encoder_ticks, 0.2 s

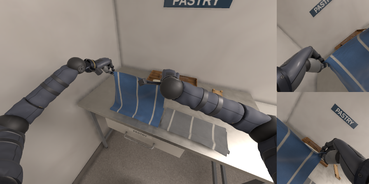R joints 76 22 -73 110 14 -94 75, 611 -25 1121, 50 -2 -86, 86 -4 50, 0, tips 18 50 121, 21 64 124, 5 50 126, -12 54 121, -27 56 109. L joints 54 54 -37 95 61 -46 9, 678 290 1118, 47 -17 -87, -81 30 -50, 0, tips 16 -43 124, 17 -51 126, 6 -45 63, -10 -43 56, -22 -42 51. Torso joints 728. Base. Head 11 40. Camera 134 17 1449, 75 15 -64, 20 -98 0
2910,2295,1220,3298,2206,984,2898,0,18,50,121,21,64,124,5,50,126,-12,54,121,-27,56,109,2661,2668,1624,3134,2744,1524,2154,0,16,-43,124,17,-51,126,6,-45,63,-10,-43,56,-22,-42,51,728,0,0,2048,2178,2504

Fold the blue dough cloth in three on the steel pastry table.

2892,2297,1211,3267,2185,1018,2902,0,18,69,111,21,55,122,5,41,121,-12,54,122,-27,56,109,2656,2640,1613,3097,2732,1546,2136,0,19,-71,109,23,-22,109,6,-45,63,-11,-43,56,-21,-41,51,728,0,0,2048,2177,2504
